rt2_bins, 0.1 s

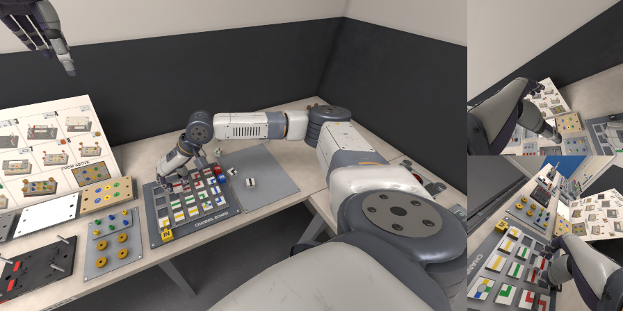R 510 -123 930, 0 0 -100, 36 93 0, 24, tips 15 26 124, 24 65 126, 7 66 125, -10 43 57, -22 41 52. L 625 -30 1294, 0 0 -100, -100 0 0, 96, tips 15 12 123, 21 -106 124, 4 -106 125, -13 -107 122, -28 -104 102. Base. Camera 115 -49 1430, 56 -42 -71, -61 -79 0

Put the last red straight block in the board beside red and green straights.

0 129 131 126 128 128 135 229 128 128 128 128 128 128 128 128 128 128 128 128 128 128 128 128 128 128 128 128 128 0 128 128 128 128 128 128 128 128 128 128 128 128 128 128 128 128 128 128
